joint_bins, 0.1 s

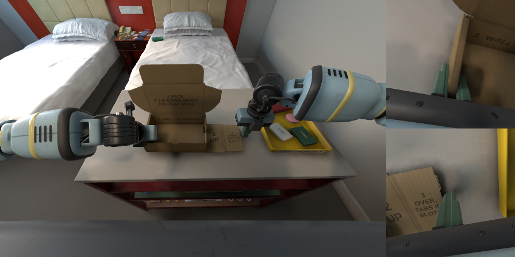R joints 122 43 -103 103 -91 79 -118, 510 -208 849, 1 0 -100, -3 -100 0, 0. L joints 107 47 -94 126 41 -78 85, 512 172 847, 56 -3 -83, -1 -100 3, 9. Torso joints 379. Base. Head 0 52. Camera 200 -1 1275, 62 0 -78, 0 -100 0

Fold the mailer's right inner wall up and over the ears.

126 126 128 127 127 127 128 1 128 128 128 128 128 128 128 15 128 128 128 128 128 128
